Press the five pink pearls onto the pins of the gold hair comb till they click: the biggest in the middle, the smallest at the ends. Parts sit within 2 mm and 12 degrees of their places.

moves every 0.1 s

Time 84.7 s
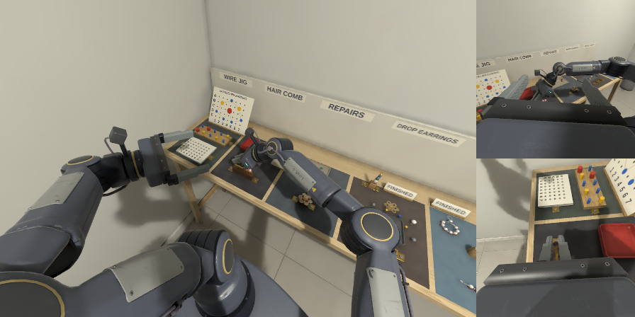C548 R496646382437567540554500584011e573608290 L477584334589510544543512411110e458546244

R499505500
R501501499500500500500
R501500499
hold
hold
R500501498
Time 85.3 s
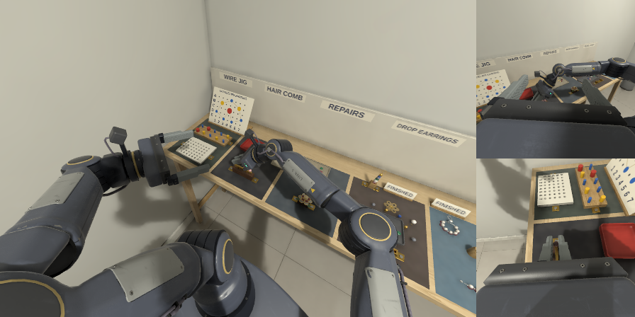C548 R497647382437567540554500584011e573609291 L477584334589510544543512411110e458546244

R500503498
R501505499
R501504499
hold
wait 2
R500501499
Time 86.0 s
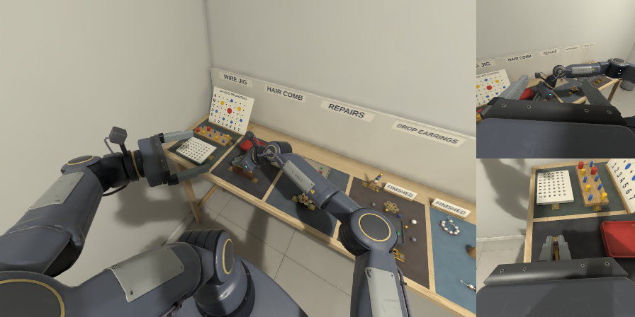C548 R497649382437567540554500584011e573610291 L477584334589510544543512411110e458546244

R500502499
R500502499
hold
hold
R500504498
R500506498
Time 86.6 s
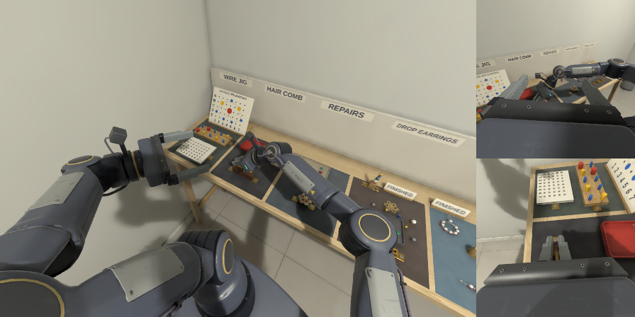C548 R497650382437566541554500584011e574610291 L477584334589510544543512411110e457546244

R500508499
R500509499
hold
hold
R499504499
R499501499499500498512
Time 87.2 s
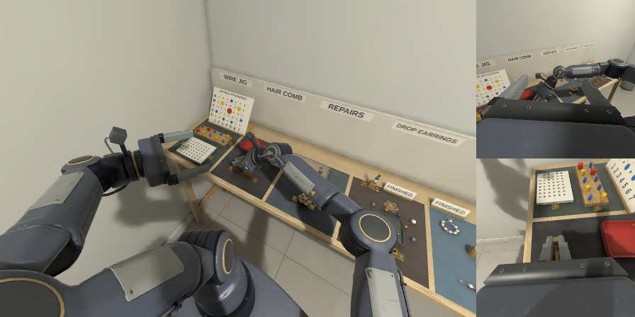C548 R497650382437566541554500584011e574611291 L477584334589510544543512411110e457546245

R500500499
hold
hold
hold
hold
